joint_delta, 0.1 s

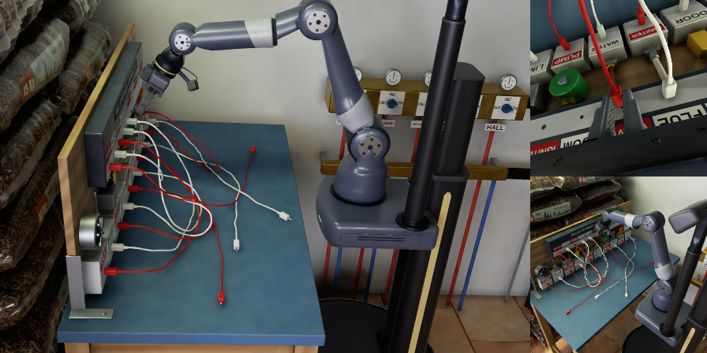R joints 1 33 65 1 53 -2, 673 -9 255, 50 1 -87, -1 100 0, 13. Torso joints 484. Base. Camera 448 1558 900, -7 -88 -47, -100 4 6

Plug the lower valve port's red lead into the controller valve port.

R500513481500506500487 B500500500
